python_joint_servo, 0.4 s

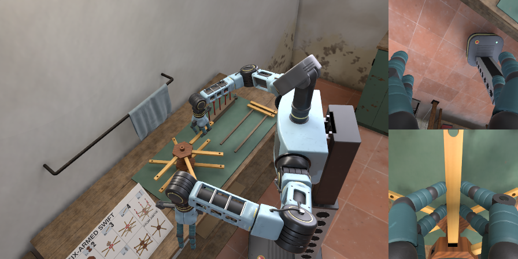R joints 64 51 -73 96 73 -88 -107, 491 -245 179, 0 0 -100, -87 50 0, 11, tips 18 -14 129, 19 14 130, -19 13 130, -19 -14 130. L joints 2 121 14 98 -57 99 -76, 390 419 482, 0 0 -100, 0 -100 0, 112, tips 19 66 131, 19 -66 131, -19 -66 131, -19 66 131. Torso joints 786. Base. Camera 199 839 1404, 20 -65 -73, -98 -17 -11
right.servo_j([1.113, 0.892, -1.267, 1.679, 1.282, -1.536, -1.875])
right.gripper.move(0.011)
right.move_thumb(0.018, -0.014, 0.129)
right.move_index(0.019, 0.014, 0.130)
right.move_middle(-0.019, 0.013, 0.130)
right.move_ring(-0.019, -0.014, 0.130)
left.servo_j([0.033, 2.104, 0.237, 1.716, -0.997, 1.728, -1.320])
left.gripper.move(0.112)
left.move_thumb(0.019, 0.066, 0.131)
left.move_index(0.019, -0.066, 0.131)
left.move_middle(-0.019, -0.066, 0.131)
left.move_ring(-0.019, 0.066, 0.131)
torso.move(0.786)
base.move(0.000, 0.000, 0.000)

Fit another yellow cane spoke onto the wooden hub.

right.servo_j([1.126, 0.839, -1.269, 1.620, 1.292, -1.555, -1.892])
right.gripper.move(0.000)
right.move_thumb(0.019, 0.006, 0.119)
right.move_index(0.019, -0.019, 0.109)
right.move_middle(-0.019, -0.019, 0.111)
right.move_ring(-0.019, 0.017, 0.110)
